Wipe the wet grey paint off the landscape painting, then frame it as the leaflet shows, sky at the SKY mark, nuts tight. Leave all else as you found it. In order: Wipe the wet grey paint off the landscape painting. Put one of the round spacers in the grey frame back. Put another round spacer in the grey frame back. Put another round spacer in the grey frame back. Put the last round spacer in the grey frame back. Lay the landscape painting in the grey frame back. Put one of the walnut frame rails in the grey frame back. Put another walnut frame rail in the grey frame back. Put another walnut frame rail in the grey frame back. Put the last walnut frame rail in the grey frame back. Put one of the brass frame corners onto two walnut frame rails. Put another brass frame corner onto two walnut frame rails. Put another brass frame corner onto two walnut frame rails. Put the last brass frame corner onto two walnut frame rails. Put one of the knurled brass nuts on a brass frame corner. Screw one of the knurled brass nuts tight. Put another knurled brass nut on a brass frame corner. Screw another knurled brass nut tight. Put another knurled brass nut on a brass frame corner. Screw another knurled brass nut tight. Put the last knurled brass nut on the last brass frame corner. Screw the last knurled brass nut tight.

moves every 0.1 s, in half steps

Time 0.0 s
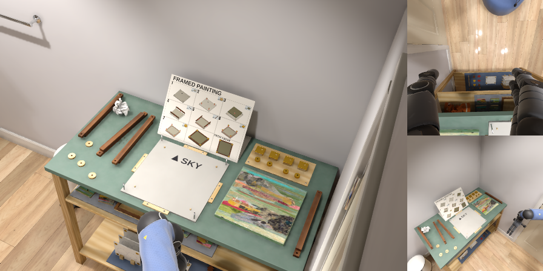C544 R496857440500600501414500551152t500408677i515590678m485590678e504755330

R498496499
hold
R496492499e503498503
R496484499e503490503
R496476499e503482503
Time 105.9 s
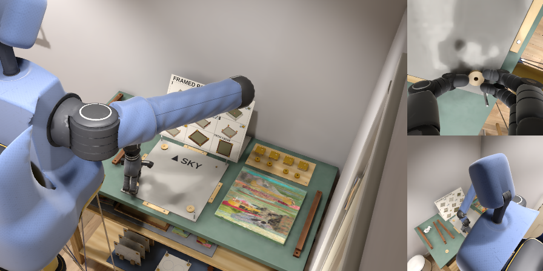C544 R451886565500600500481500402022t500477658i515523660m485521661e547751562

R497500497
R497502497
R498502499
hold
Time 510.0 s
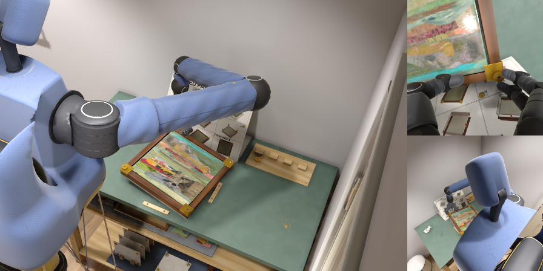C544 R495867634499600504440497580072t500466659i515564668m485559669e558743551

R493502478497494497500t500498504i500473500m500478499
R495502479497492497500t500504502i500468498m500472497
R495500479t500512498i500462495m500467494
R495500477498494499500t500514495i500463494m500467493e500498500
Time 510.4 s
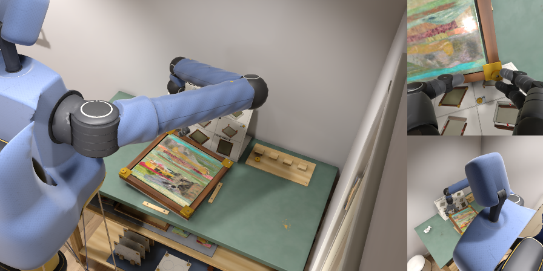C544 R492868633500600503437498577065t500470661i515559671m485554671e557743553

R498502476499492497500t500509496m500469493
R499502474497492497500i500466493
R499502472497494497500t500500501
R496504469497492497500t500499501
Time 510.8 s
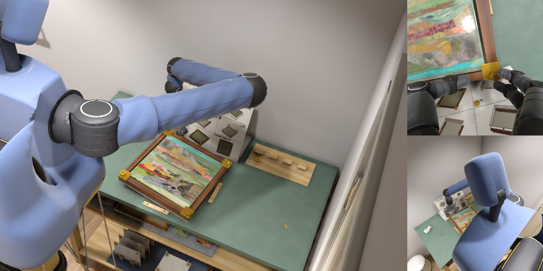C544 R490868632501600503435499576053t500478657i515556671m485551671e556743554

R493504466497490497500
R490504462494488498500
R490504462494488498500
R490504462494488498500
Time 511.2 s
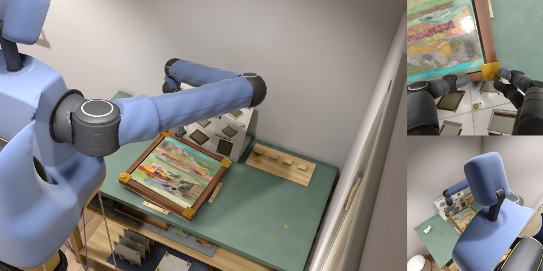C544 R488869631502600503433499574054t500477658i515556671m485551671e556743555

R496502464494488498500
R498502465494488498500
hold
hold
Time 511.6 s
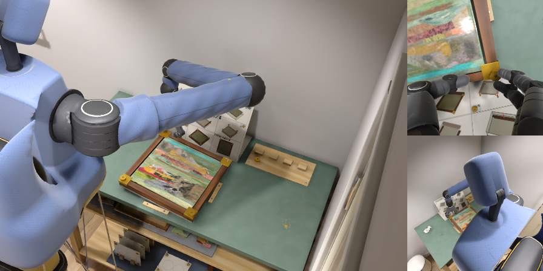C544 R487869630503600503432500573054t500477658i515556671m485552671e555744556

hold
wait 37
R501504468
hold
R501506468
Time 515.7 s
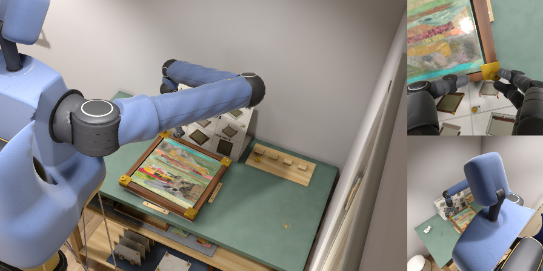C544 R487870630503600503432500573054t500477658i515556671m485552671e555744556

R501506468
R501508468
R500510470
R500510470
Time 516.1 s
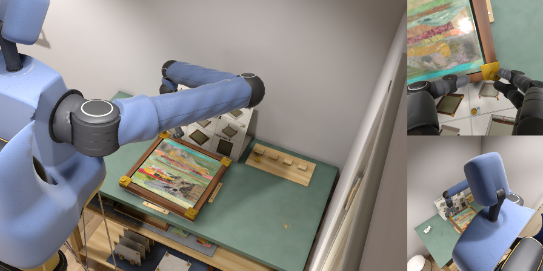C544 R486871629503600503432500573054t500477658i515556671m485552671e555745556

R500510470
R500510470
R500510470
R500508470
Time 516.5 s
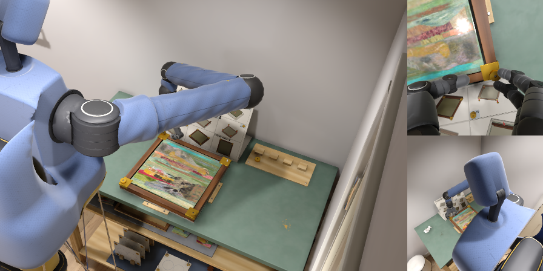C544 R485873629503600502432500573054t500477658i515556671m485552671e554746556

R500508470
R500510470
R499510472
R502510471
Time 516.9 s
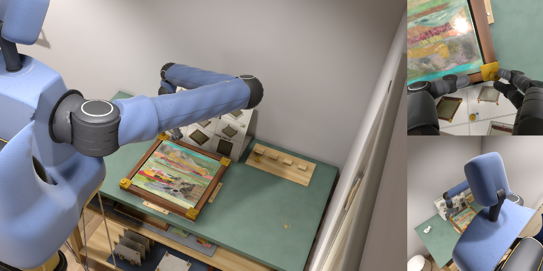C544 R485873629503600503432500573053t500478658i515555671m485551671e554747556

R502512471
R504514472
Ri500469494
hold
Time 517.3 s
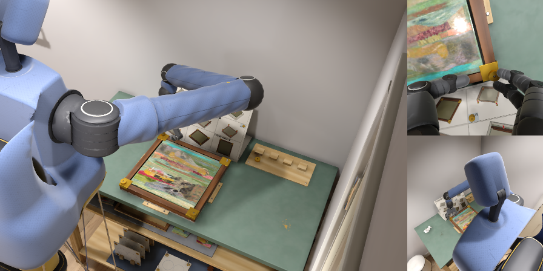C544 R485874629502600504431499573052t500477658i515554670m485550670e554747556

hold
hold
hold
hold
hold
hold
Rm500474494
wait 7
R501512473i500471496m500477495
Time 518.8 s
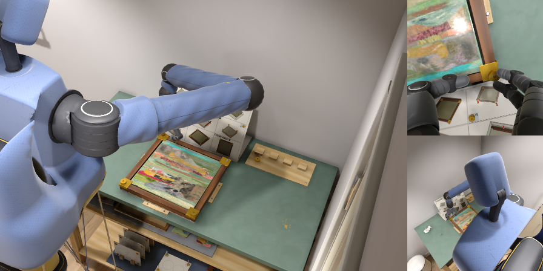C544 R485874629502600504431498573052t500477658i515554670m485550670e554747555

R495510477t500497505i500474497m500479497
R492510482t500489511i500486503m500487503
R488510487t500481514i500491505m500494505e482500526
R484510490t500481511i500492505m500495505
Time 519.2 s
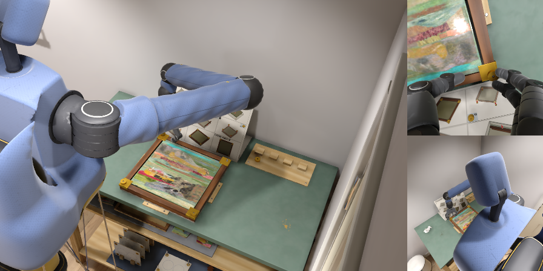C544 R484873630502600504431499573063t500463671i515551674m485548674e554747557

R480510497i500492505m500496505
R476510502m500497504
R477508505t500497501i500494503
R482500504
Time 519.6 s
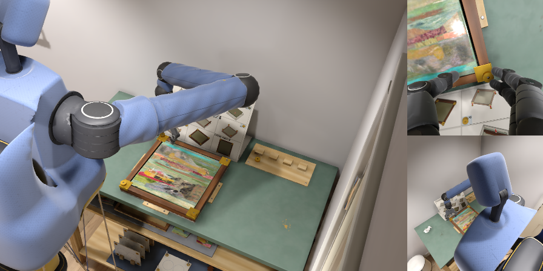C544 R480874631502600502430501572067t500454675i515544678m485544677e550747561

R487488506i500500499
R493478502i500502499
R496472501m500501499
R498472499e503476503
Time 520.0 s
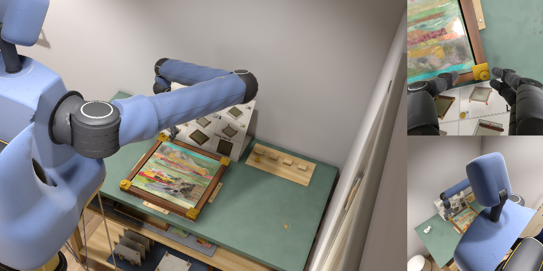C544 R479870632503600501429502571069t500453675i515545677m485545678e549746563

R497478501e502468507
R497486501
hold
hold
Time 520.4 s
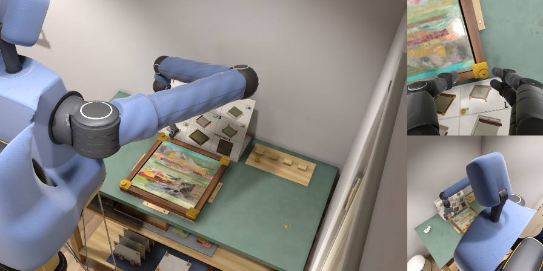C544 R479868632503600500429502570069t500453675i515545677m485545677e549741564

R498496499
hold
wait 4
R496498501
hold
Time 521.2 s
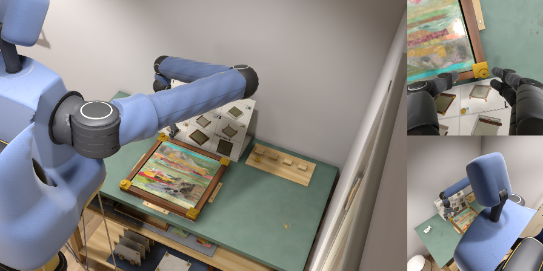C544 R479868632503600500429502570069t500453675i515545677m485545677e549741564

hold
R496496499
hold
R498496499500498500500t500503495i500497494m500496494
R497498503500486500500t500508490i500489483m500489483
R495498507500474500500t500512485i500489484m500489484
